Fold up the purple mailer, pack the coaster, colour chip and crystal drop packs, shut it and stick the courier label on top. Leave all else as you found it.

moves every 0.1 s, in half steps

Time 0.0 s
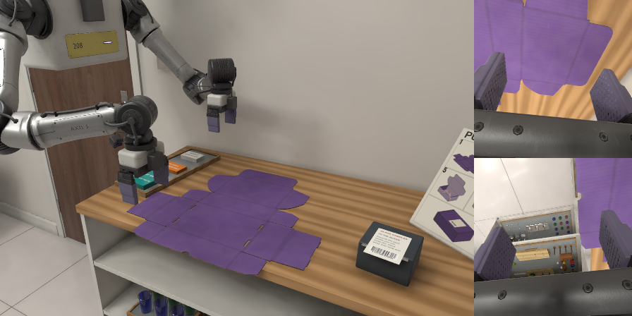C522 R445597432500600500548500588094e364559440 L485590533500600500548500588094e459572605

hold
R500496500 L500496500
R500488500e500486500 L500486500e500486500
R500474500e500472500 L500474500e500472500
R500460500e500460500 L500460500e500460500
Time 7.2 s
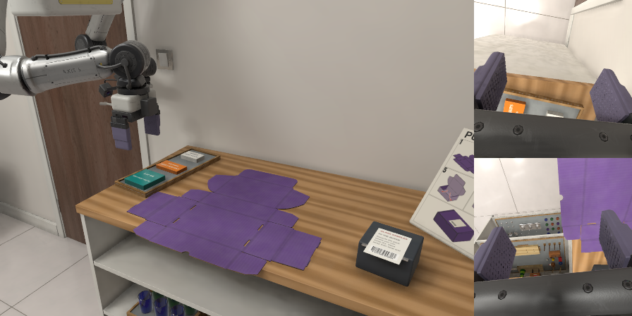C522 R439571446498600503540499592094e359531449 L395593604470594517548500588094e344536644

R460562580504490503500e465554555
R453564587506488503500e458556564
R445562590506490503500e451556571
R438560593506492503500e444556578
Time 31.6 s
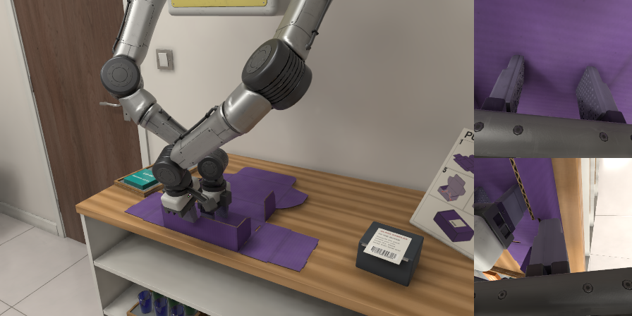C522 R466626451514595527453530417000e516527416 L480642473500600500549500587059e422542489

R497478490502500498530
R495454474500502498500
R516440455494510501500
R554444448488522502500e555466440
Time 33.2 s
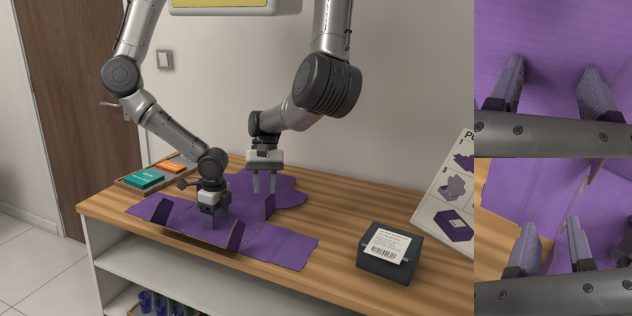C522 R516612462497588453400496499030e537534414 L480642473500600500549500587059e421542489

R534510604470552502500
R525516600470552502500
R511528567470552502500
R502536528472548502500
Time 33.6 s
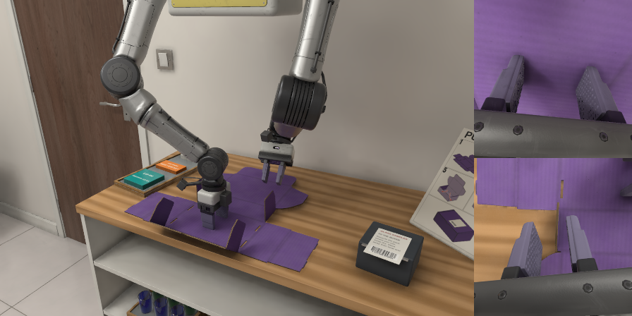C522 R521616481475576440407498537030e528545435 L480642473500600500549500587059e421542489

R498528502482530500500
R500510500494512499500
hold
R500500498500500500500
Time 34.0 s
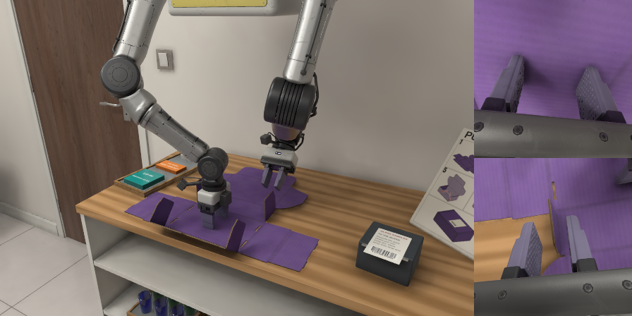C522 R521619482466571438413502549030e526547440 L480642473500600500549500587059e421542489

hold
R502506500
R502536500 L498512498
R504566501500500500488
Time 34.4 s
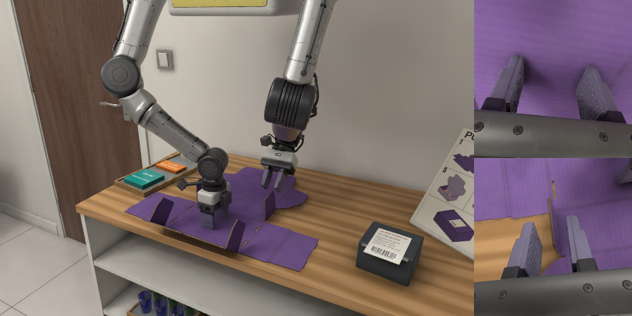C522 R521622482466571438413502549030e527548441 L480642473500600500549500587059e421542489

R502568502 L498514498
R502550500500500500470
R502526498 L498516498
hold
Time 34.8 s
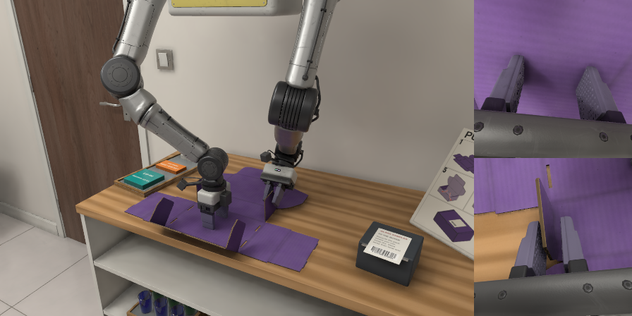C522 R521633482466570437413501549015e529550447 L480642473500600500549500587059e422542489

hold
hold
hold
R496500501504500499500
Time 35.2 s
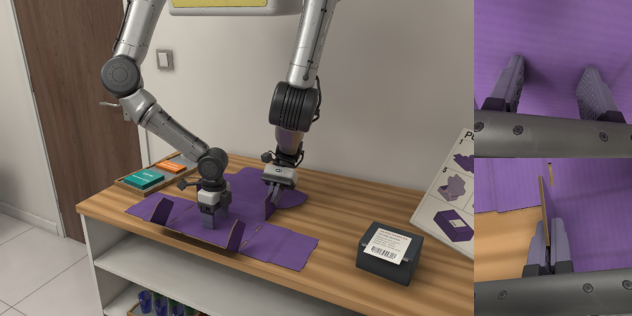C522 R522633482466570437413502549003e529550447 L480642473500600500549500587059e421542489

R496496497511500494500
R493492493523500489500
R488488485534500483500
R485484480540500481500
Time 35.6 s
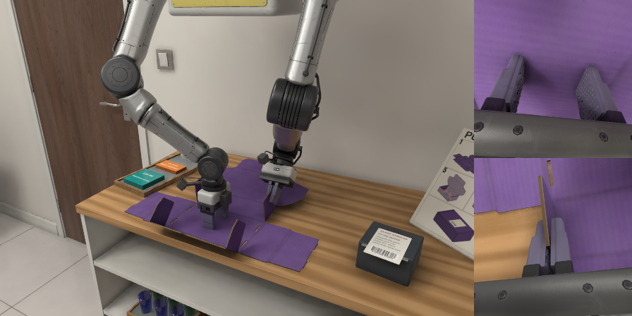C522 R521631480472581448413502550003e527547438 L480642473500600500549500587059e421542489

R480484472541500478500
R477488467538500481500
R475492461534500483500
R474496455532498486500 L500516500
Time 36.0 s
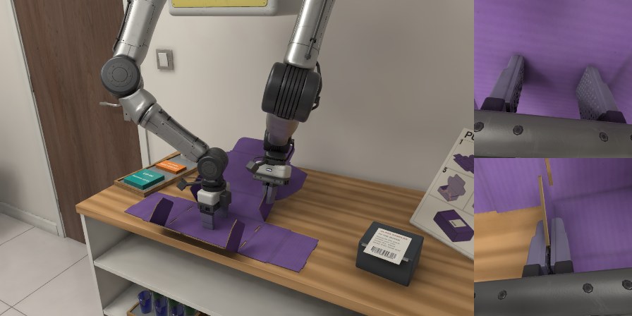C522 R518629476487596474414502551003e523536422 L480642472500600500550500587060e421542489

R469504450530498486500
R467510448528496486500
R467520446525496489500
R464528444517496492500
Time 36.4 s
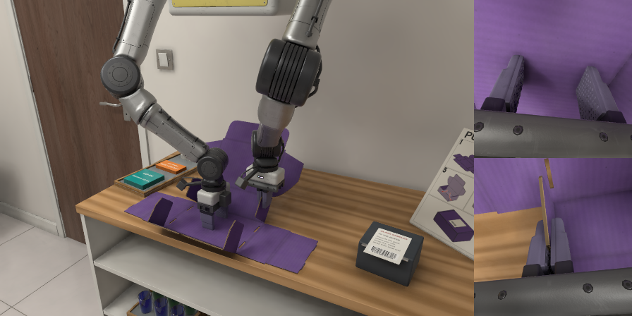C522 R516628471501600501414500551003e520525411 L480642472500600500550500587060e421542489

R467536446513496494500
R472538455511496494500
R478536469504496497500
R483530480498498500500
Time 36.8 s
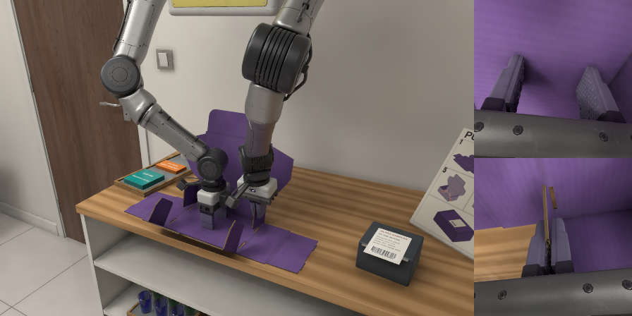C522 R512631464509598515414500550003e514519409 L480642472500600500550500587060e421542489

R488524489
hold
hold
R493520495496498503500 L500486500500496500480
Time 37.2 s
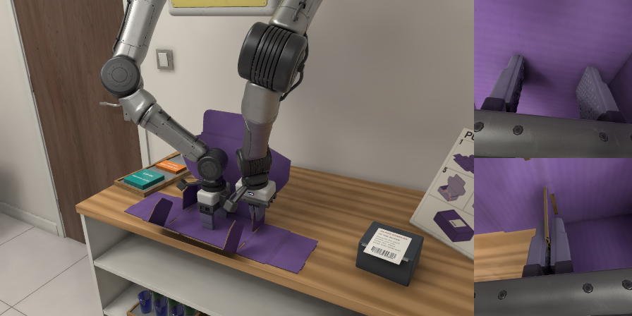C522 R511632463509598516414500550002e513519410 L480642472500600500550500587060e421542489

R493522493500498500500 L496454499500494500500
R493524493504498497500 L481418492501478496500
R491524493504500497500 L462404487503458492500
R491524495504500497500e490510515 L433416479504434487500
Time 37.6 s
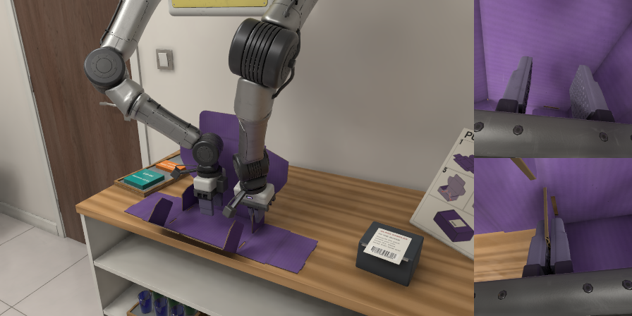C522 R511633462513596523413500550002e508517411 L477629471502600501537498593040e411534484

R493522495500500500500e498512512 L408440476506416483500
R494520497e507516507 L392454474506406481500
Re513516504 L390460474506404481500
L400468477504416483500e460408461
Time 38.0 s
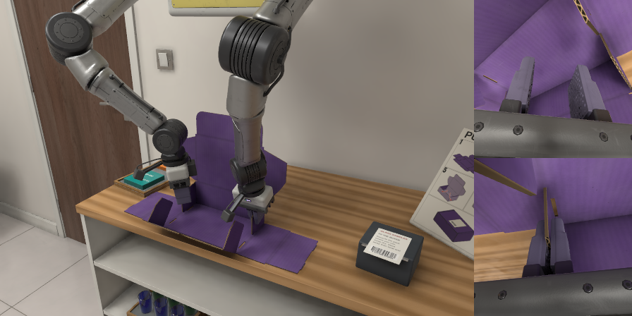C522 R510633462515595526413500550002e505516413 L457618466512599509474494596040e397513472

L413476481504428485500e456446502
L426486488504434487500e455478528
L449506497504424485500e484498514
L474526505504418483500e513508492
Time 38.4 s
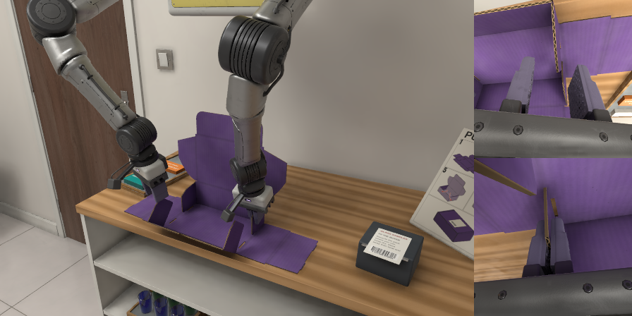C522 R510633462515595526413500550002e505516413 L442615463515597519430497571040e390505474

L493524507502442488500
L496510503501476496500
hold
hold
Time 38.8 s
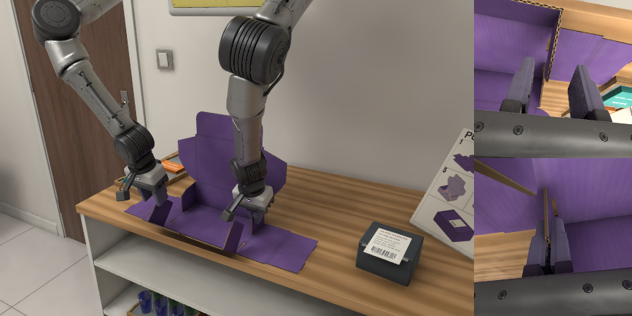C522 R510633461515595526413500550002e505516413 L441618463514596524414500551040e392507472

L506538511e506544527
L511574521e517582552
L512586529e529586551
L509570521e532560530
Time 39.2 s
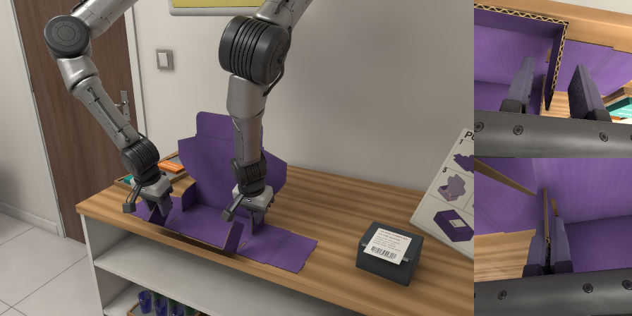C522 R510633462515595526413500550002e505516413 L443630466514596524414500551040e395519479

L511546523
L516522530
L515506534
L517506538
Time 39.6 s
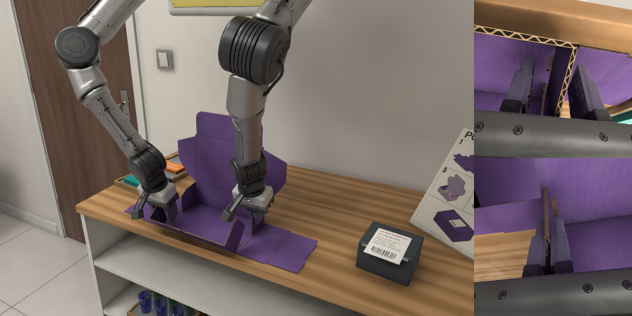C522 R510633461515595526413500550002e505516413 L446635471514596524414500551040e398523481

L520506542
L520508544
L520510544
L520510542502500500486
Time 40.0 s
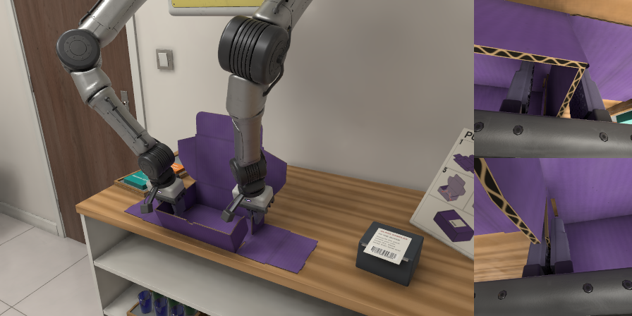C522 R510633461515595526413500550002e505516413 L451636478514596523414500551040e398525483

L517510538
L516508532502500500472
L511506525
L508504517
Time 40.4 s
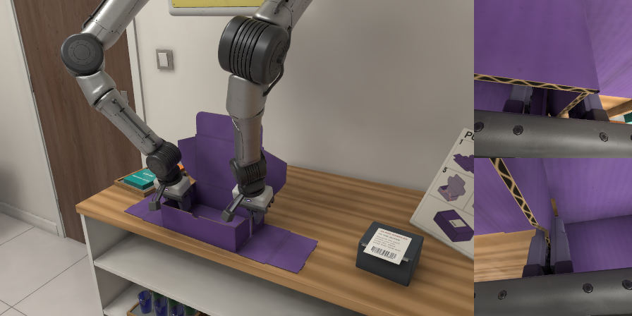C522 R510633461515595526413500550002e505516413 L454637484514596524414500551032e399528485

hold
hold
L499500504500500500486
hold
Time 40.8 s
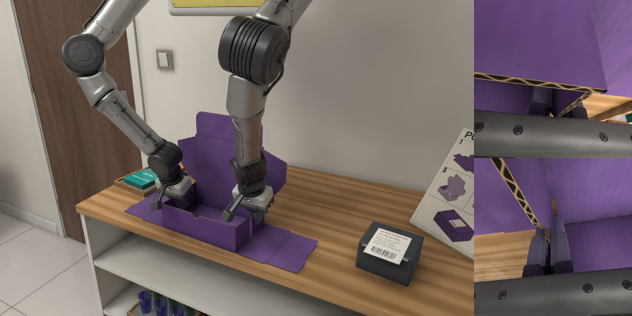C522 R510633461515595526413500550002e505516413 L454637485514596524414500551003e399528486

hold
hold
R494518499494498503516
hold
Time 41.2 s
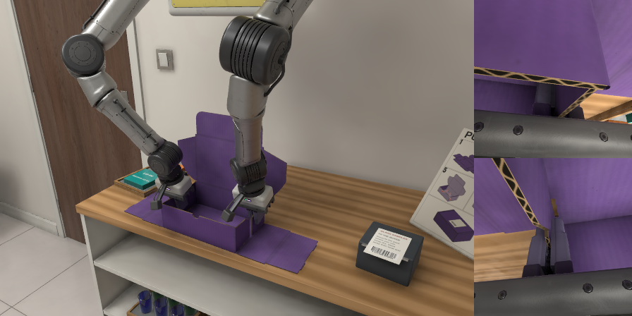C522 R510633461515596526413500550002e505516413 L454637485514596524414500551003e399528486

hold
hold
hold
hold
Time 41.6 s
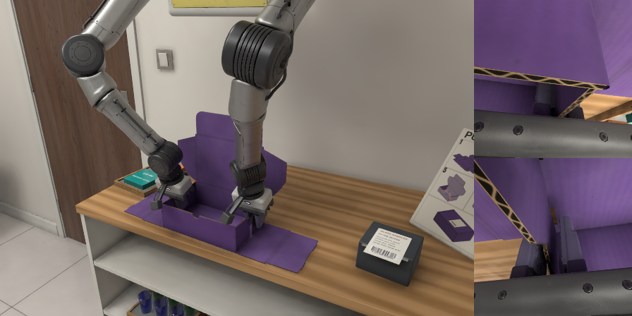C522 R510635461514596524413500549018e506518413 L454637485514596524414500551003e399528486

R500500500
hold
hold
hold
